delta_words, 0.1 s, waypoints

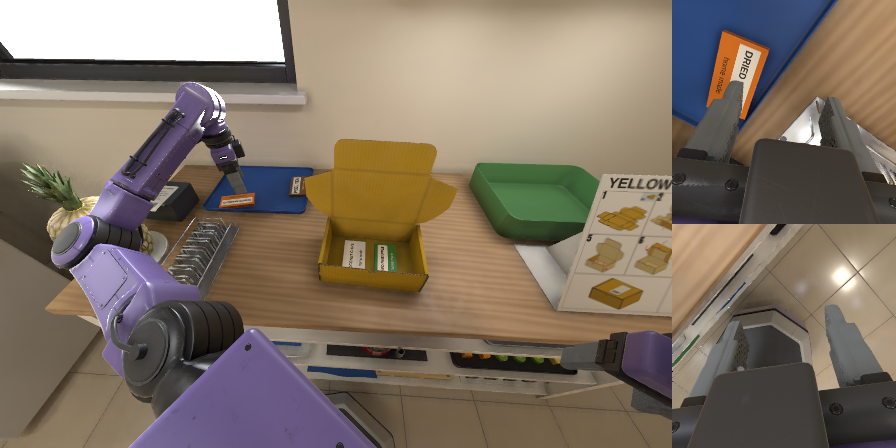R 370 366 61, 16 97 20, 79 0 -61, 67. L -280 380 536, 6 100 6, 37 3 -93, 67. Base. Head 38 46. Camera 503, 0 72 69, 100 0 0

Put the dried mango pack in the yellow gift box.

R right 0 L left 50 down 52 away 49 tipnear 3 cw 10 tipleft 3 B500500499 E499500
